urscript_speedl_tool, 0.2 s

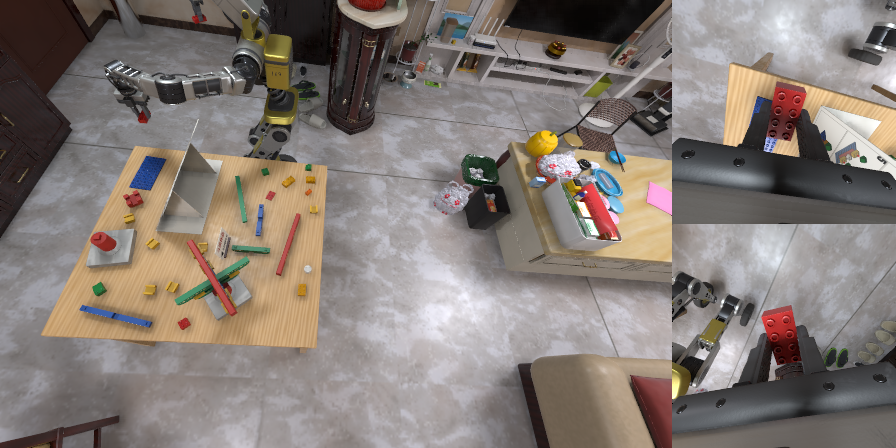R -618 857 1644, 0 100 0, -62 0 79, 30. L -753 972 1023, 0 100 0, 100 0 2, 30. Base. Camera 1174, 10 88 47, 99 -12 0

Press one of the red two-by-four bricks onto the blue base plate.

speedl(in_tool([0.000, 0.000, 0.000, 0.00, 0.00, 0.00]), a=5) # right
rq_move(255) # right
speedl(in_tool([-0.160, -0.014, 0.164, -0.01, 0.01, 0.12]), a=5) # left
rq_move(207) # left
set_base([0.000, 0.000, 0.00])
